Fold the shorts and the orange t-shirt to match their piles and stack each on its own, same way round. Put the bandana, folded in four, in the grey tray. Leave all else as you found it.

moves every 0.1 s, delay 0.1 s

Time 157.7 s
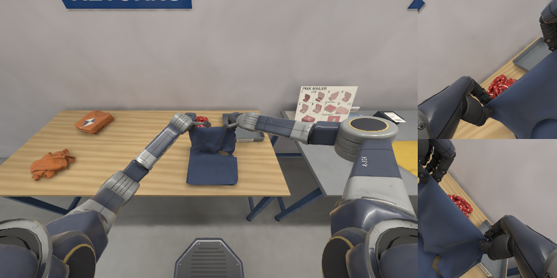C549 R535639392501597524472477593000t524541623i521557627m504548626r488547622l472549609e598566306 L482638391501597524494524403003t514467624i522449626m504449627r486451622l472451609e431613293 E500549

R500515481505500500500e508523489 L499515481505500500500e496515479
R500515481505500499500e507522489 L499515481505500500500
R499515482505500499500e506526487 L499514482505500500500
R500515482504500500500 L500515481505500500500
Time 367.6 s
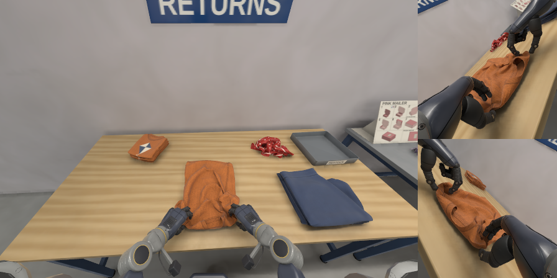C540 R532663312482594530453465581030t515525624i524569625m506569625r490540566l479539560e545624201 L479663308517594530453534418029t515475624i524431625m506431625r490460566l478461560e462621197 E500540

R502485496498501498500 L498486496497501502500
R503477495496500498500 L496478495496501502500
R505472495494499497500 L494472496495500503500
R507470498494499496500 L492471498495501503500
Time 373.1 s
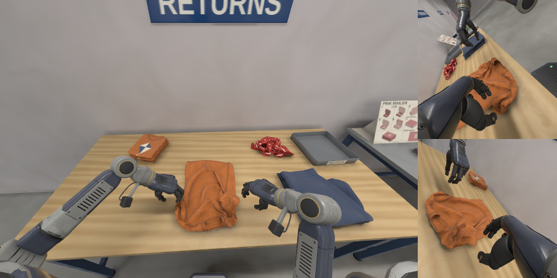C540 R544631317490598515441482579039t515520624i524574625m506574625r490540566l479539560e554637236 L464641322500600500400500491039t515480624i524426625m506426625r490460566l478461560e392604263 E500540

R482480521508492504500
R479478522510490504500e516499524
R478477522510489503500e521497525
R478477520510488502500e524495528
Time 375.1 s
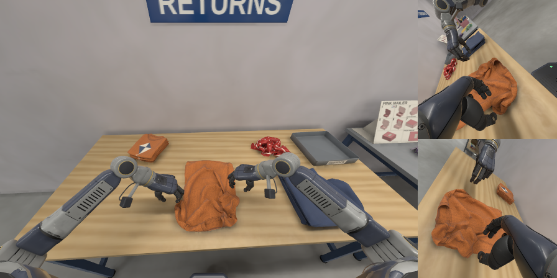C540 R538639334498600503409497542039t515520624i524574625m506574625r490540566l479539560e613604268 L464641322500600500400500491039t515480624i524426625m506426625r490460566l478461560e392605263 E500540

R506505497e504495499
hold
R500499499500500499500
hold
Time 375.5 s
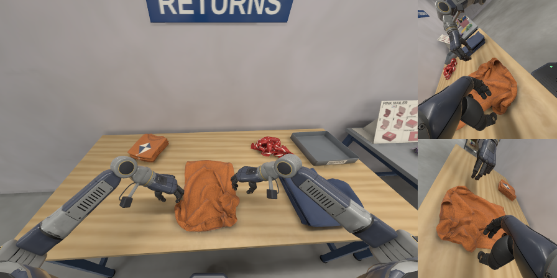C540 R540641333500600500410500543039t515520624i524574625m506574625r490540566l479539560e616602267 L464641322500600500400500491039t515480624i524426625m506426625r490460566l478461560e392605263 E500540

hold
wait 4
R499503498 L500503499
R499508498 L501507499
R499513499 L501512499
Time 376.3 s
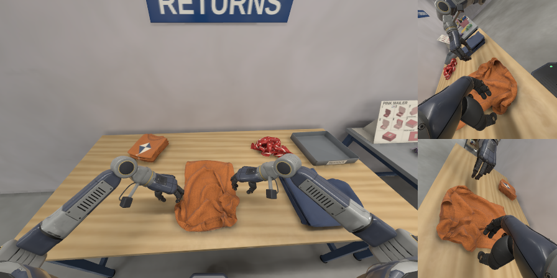C540 R540641333500600500410500543039t515520624i524574625m506574625r490540566l479539560e615602268 L464641322500600500400500491039t515480624i524426625m506426625r490460566l478461560e392605263 E500540

R500517499 L500515499
R500519499500500501500 L500516499499500500500
R499518499 L501516498
R499514499 L501513499
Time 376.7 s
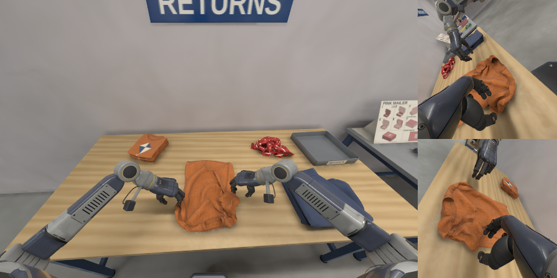C540 R540648333500600500409500542039t515520624i524574625m506574625r490540566l479539560e614605266 L464648322500600499400500491039t515480624i524426625m506426625r490460566l478461560e394607261 E500540

R499510499 L500509499
R500505499 L500504499
L500501499
hold
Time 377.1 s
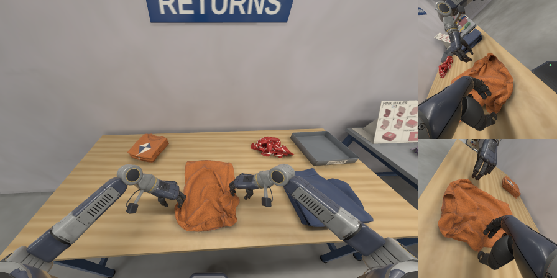C540 R539653333499600500410500543039t515520624i524574625m506574625r490540566l479539560e613607264 L464652322500600499400500492039t515480624i524426625m506426625r490460566l478461560e395609260 E500540

hold
R500502499 L500502499
R500506499 L500506499
R500510498 L500510500
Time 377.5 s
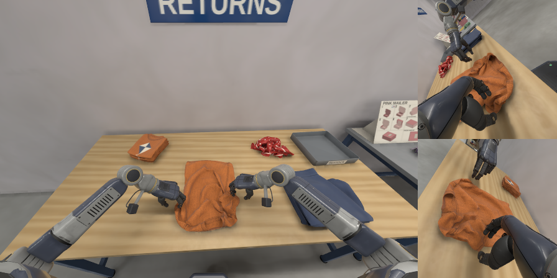C540 R539654333499600500410500543039t515520624i524574625m506574625r490540566l479539560e612608264 L464653322500600499400500492039t515480624i524426625m506426625r490460566l478461560e395609260 E500540

R500513498 L501512500
R499514499 L501514499e502502500
R500514499 L501514499
R500514498e498502499 L500513500
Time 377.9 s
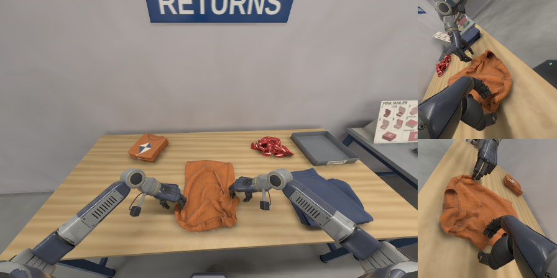C540 R539660333499600500410500543039t515520624i524574625m506574625r490540566l479539560e611610263 L465659322500600499400500491039t515480624i524426625m506426625r490460566l478461560e396611260 E500540

R500513498 L500513499
R500511499 L500511499
R500508499 L501507499
L500503500
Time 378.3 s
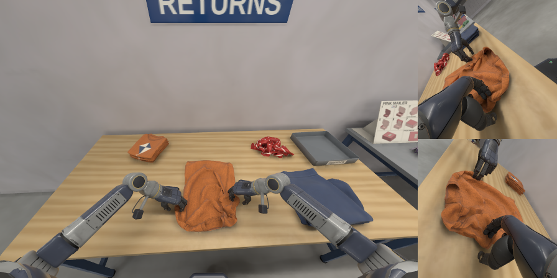C540 R539666333499600500410500543039t515520624i524574625m506574625r490540566l479539560e610611262 L465664322500600499400500492039t515480624i524426625m506426625r490460566l478461560e398613259 E500540

L500501499
hold
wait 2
R500500498t500505500i500495500m500495500 Lt500495500i500504500m500505500
R501500498
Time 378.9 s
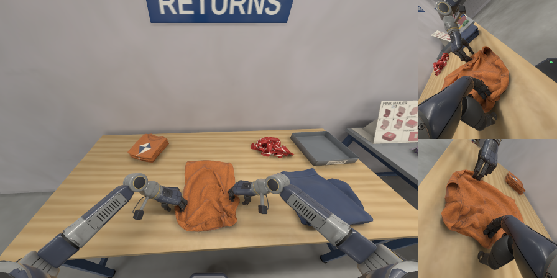C540 R539666333499600500410500543039t515520624i524574625m506574625r490540566l479539560e610612262 L465665322500600499400500491039t515480624i524426625m506426625r490460566l478461560e398613259 E500540

Rt500505500i500495500m500495500 L499499499t500495500i500504500m500505500
R501499499t500504500i500495500m500495500 Lt500496500i500504500m500505500
R501499499t500503500i500495500m500495500 L499500500t500497500i500504500m500505500
R502500499t500503500i500495500m500495500 L499500500t500497500i500504500m500505500
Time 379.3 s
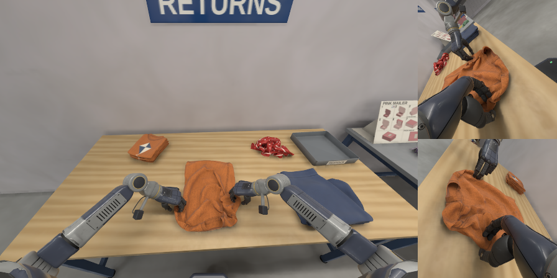C540 R540666332499600500410500543026t515526624i524567625m506566625r490540566l479539560e610612261 L465664322500600499400500491026t515474624i524432625m506433625r490460566l478461560e398613259 E500540

Rt500504500i500495500m500495500 Lt500497500i500504500m500505500
R501500498t500504500i500495500m500495500 L499499499t500496500i500504500m500505500
R501499498t500504500i500494500m500495500 Lt500496500i500504500m500505500
Rt500504500i500494500m500495500 L499500499t500496500i500504500m500505500
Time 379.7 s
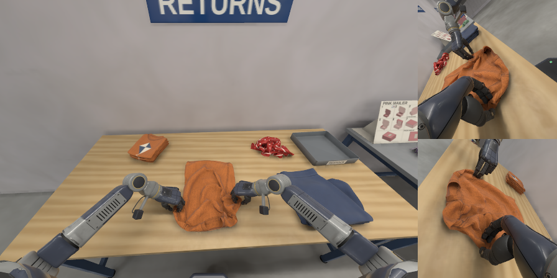C540 R540666332499600500410500543015t515531624i524561626m506560625r490540566l479539560e610612261 L464665322500600499400500491017t515470624i524437625m506440625r490460566l478461560e398613259 E500540

R501499499t500504500i500494500m500495500 L499500499t500496500i500504500m500505500
Rt499504500i500494500m500495500 Lt500496500i500504500m500505500
R501500498t499504500i500494500m500494500 L499499499t500496500i500504500m500505500
R501500498t500504500i500493499m500494500 Lt500496500i500505500m500505500
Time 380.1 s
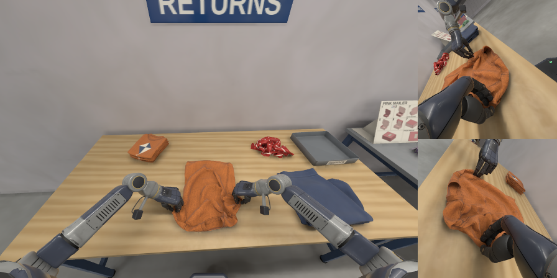C540 R541666332499600500410500543003t515535624i524553626m506554626r490540566l479539560e610612261 L464665322500600499400500491006t515465624i524442625m506446626r490460566l478461560e398613258 E500540

Rt500505500i499494498m500494499 Lt500496500i500505500m500505500
Rt500506500 Lt500496500i500505500m500505500
Rt500503499i499498499m500497498 Lt500496500i500505500
Rt502519493i497491497m499490495r500500498l500500499 Lt500495500i500505499
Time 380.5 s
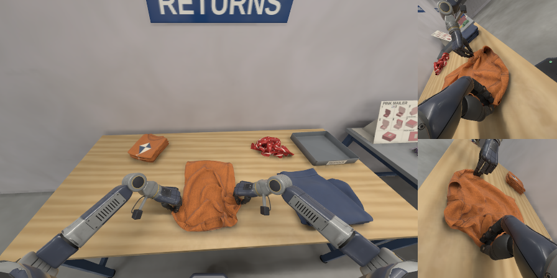C540 R541666332499600500410500543000t515536626i524550625m507551626r490540566l479539560e610612260 L464665322500600499400500491000t515462625i524448626m506451626r490460566l478461560e398613258 E500540

Rt504534484i494484493m497483490r500500497l500500497 Lt499493500i499505499
Rt506543475i492479489m496478486l501500497 Lt499492499
Rr500500497 Lt501489496i498505498m499506497
Rt505541476i491481490r500500497l501501497 Lt503473488i495513495m498512493r500499498l501499498
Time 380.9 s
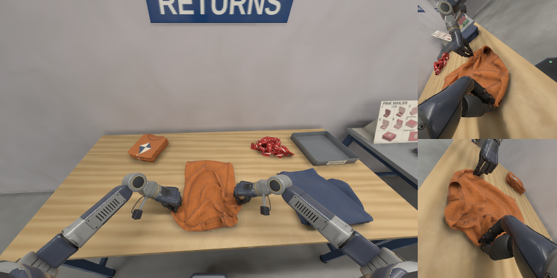C540 R541666332499600500410500543000t515539624i525548625m507548625r490540563l479539557e610612260 L464665322500600499400500491000t515460626i525449626m506452626r490460566l478461560e398613258 E500540

Rr500500497 Lt505460478i493520491m497518488r500500497
R501498499r500500497l500500498 L499499498t506458475i493523489m497519487r500500497l501499497
R502494499500499500500r500500497l500500498 L498495498r500500497
R504489498l500500498 L498491497t506459475m497516488r500500497l501500498
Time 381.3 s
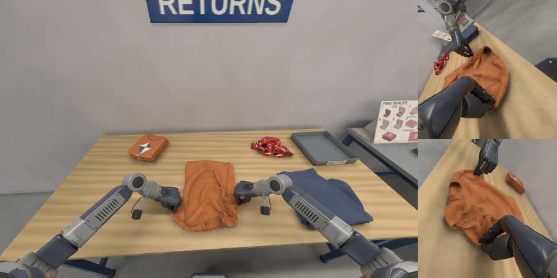C540 R541666332499600500409500542000t515539624i525548625m506548625r491540560l479540554e610612260 L463664322500600499400500491000t515457624i525450625m506456624r490460563l479460557e398613258 E500540

R507484497500498499500r499501498l500501498 L496487496501500500500r500500497l500500498
R510481496500498499500 L495484495r500500497l500500498
R511483495500498500500l500501499 L494485495i495514492r500499497l500500498
R511486494500497500500r500501499l500501499 L495488495r500499497l500499498
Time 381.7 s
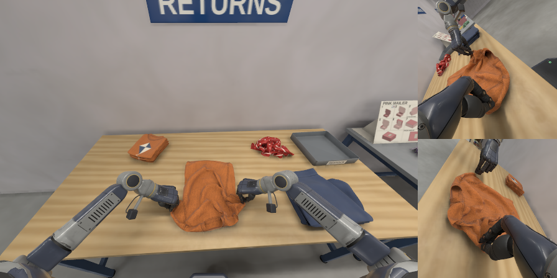C540 R545659331500600500408500540000t515539624i525548625m506548625r490541557l479541552e613609260 L462658321500600500400500492000t515456624i522457623m506455624r490460559l479460554e396612257 E500540

R511490493500496500500 L495492495t506461476l500499498
R512494492500496500500r500501499 L494495494t500501501i501494502m500494502r500499499
R513497490500496500500r500502499 L494497494r500500503l501501502
R514497488500495500500e507494490 L494497494r500501505l501501504
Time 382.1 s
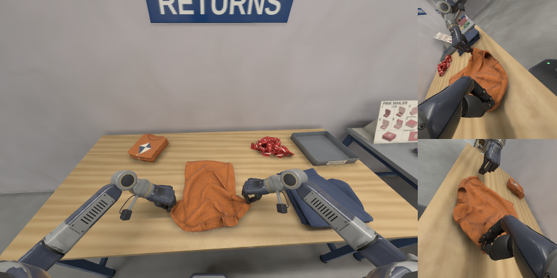C540 R550655328500600500406500535000t515539624i525548625m506548625r490542556l478541551e615607257 L459655319500600500400500491000t515454624i524452625m506453625r490458557l478459552e394610254 E500540

R515498485500495500500 L495497493t501494498i499503499m500502499r500500503l500500503
R515498485500495500500 L495498493t501495497i499503499m500502499r500499497l500499498
R512499487500496500500 L496499495t501499498i500501499m500500499r500500497l500499498
R508500490499497500500 L497499496t501502499i500499500m500499500r500499499
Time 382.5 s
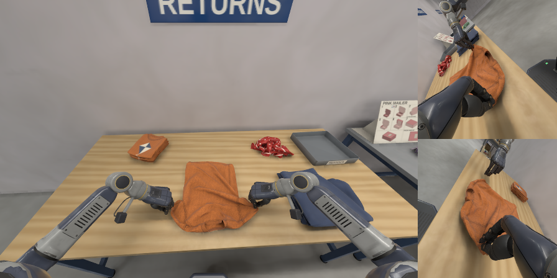C540 R556654322500600501404500528000t515539624i525548625m506547625r490543556l478541551e618605251 L457654317500600500400500491000t515454623i524451625m506451625r490458559l478459554e393610251 E500540

R504500495 Li500499500m499498501r500500502l500501501
Lt502500499m499499501
hold
R500499499 L500500499i500501500
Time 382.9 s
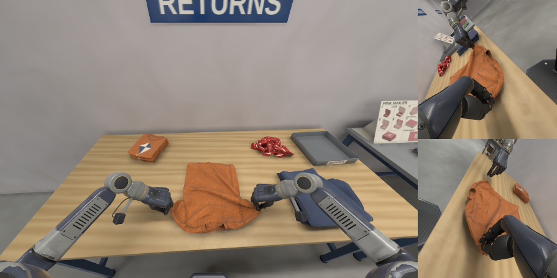C540 R558654321500600500403500526000t515539624i525548625m506547625r490543556l478541551e618605249 L456654316500600500400500492000t516455622i525449626m505451625r490459560l478460554e393610250 E500540

hold
hold
hold
L499500499
hold
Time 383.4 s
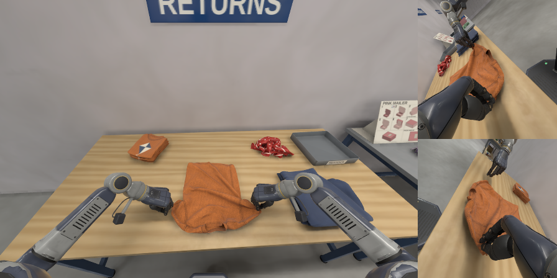C540 R558654321500600500403500526000t515539624i525548625m506547625r490543556l478541551e618604249 L456654316500600500400500492000t516455622i525449626m505451625r490459560l478460554e393610250 E500540

hold
hold
R501503497501499500500 L502499499e498497503
R502506495 L504499499t501505501i501496501m500495501r500500501l501500501
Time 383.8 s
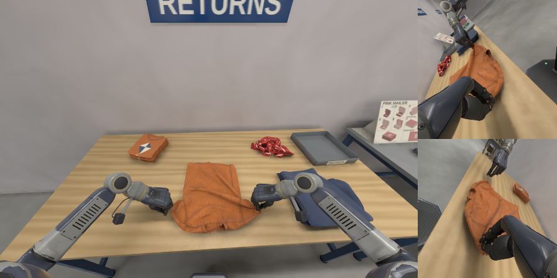C540 R558654321500600500403500526000t515539624i525548625m506547625r490543556l478541551e618604249 L456655316500600500400500491000t516455622i525449626m505451625r490459560l478460554e393610250 E500540

R504510494500498500500 L506498499t500517502i502486502m500484502r500501503l501500503
R505513493 L507498499t500526501i500477500m500477502r500501505l500501504
R505514491500498500500 L507498499t500522500i501480500m501480500l500501504
R505514491500498500500 L507498499t500512500i499488499l500500502
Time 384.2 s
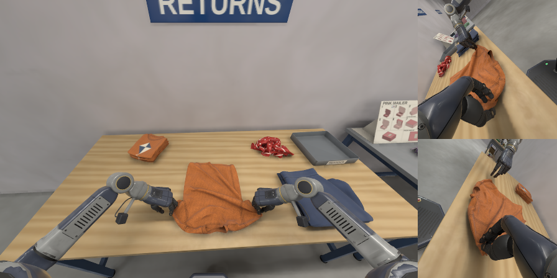C540 R559659318500600500403500524000t515539624i525548625m506547625r490543556l478541551e618606246 L459654316500600500400500492029t516475624i526431627m505432627r490460564l479461558e393609252 E500540

R504511493500498499500 L506498499i498496499r500500501
R502508495 L504498499t499501500
R501504497500499500500
hold
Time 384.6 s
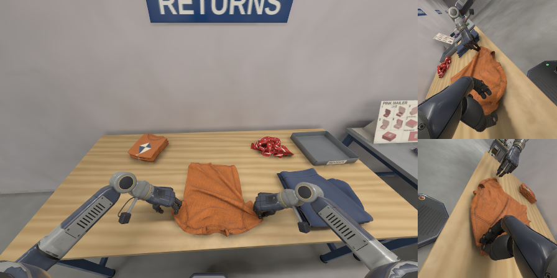C540 R561664316501600500402501521000t515539624i525548625m506547625r490543556l478541551e617607243 L461653316500600500400500492043t516483624i524424626m505424626r490460566l479461559e393610253 E500540

Lt499499500i499501499m501501499
hold
Rt506540477m497481487 Lt500499501
Rt504528486i496490495m499491493r500499502l500499501
Rt501503497i499508501m500510499r500499504l501498505
Rt500484500i500521500m501524501r500497507
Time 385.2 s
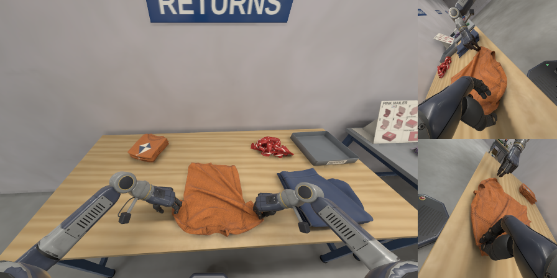C540 R561664316500600500402500521000t515539624i525549625m505547625r490543556l478541551e616607243 L461653316500600500400500492041t515482624i523425625m506425625r490460566l479461559e394610253 E500540

Rt500479501i499523501m502524501r500498507l500499504
Ri499517499
Rt500493501i499506500m500505500l500500502
Rt500499500m501500500r500500502
